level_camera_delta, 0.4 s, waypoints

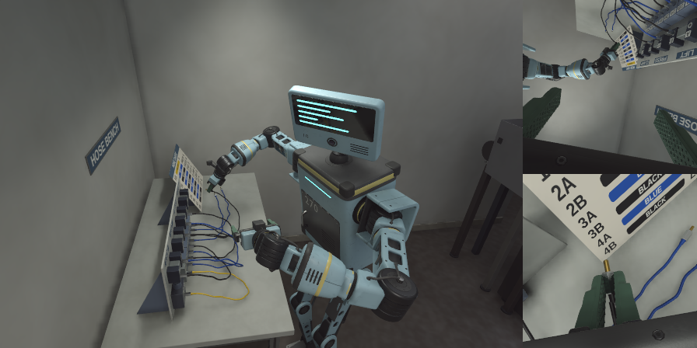R -278 926 1484, -47 86 18, 37 1 93, 12. L -25 634 795, -28 33 90, -96 0 -29, 110. Base. Camera 1085, 0 49 87, 100 -1 0

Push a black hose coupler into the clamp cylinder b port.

R476463409500454500488 L500500500499500500500 B500500500
